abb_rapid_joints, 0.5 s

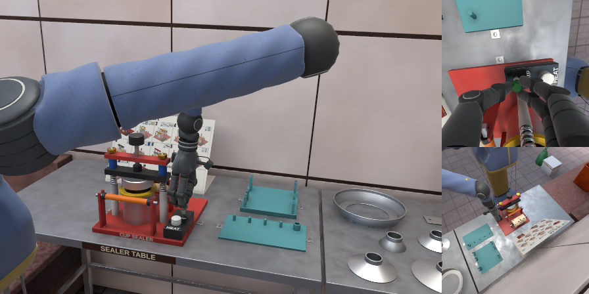R joints 119 57 -131 123 -65 6 -19, 610 -357 97, -1 7 -100, -98 17 2, 10, tips 0 -17 176, 15 16 178, -15 15 178. Torso joints 611. Base. Camera -452 -700 659, 93 20 -32, 22 -97 4
MoveAbsJ [118.8,57.5,-131.1,123.1,-65.4,6.1,-18.9], vmax, fine, tool0;
g_MoveTo 9.7;
Set_thumb [0.0,-17.0,176.3];
Set_index [15.2,15.6,177.8];
Set_middle [-15.2,14.7,178.3];
Set_torso [611.5];
Set_base [0.0,0.0,0.0];

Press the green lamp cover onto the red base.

MoveAbsJ [114.6,57.9,-127.9,122.4,-67.1,4.3,-19.3], vmax, fine, tool0;
g_MoveTo 0.0;
Set_thumb [0.0,-7.8,172.9];
Set_index [15.2,9.4,175.4];
Set_middle [-15.2,7.3,175.8];
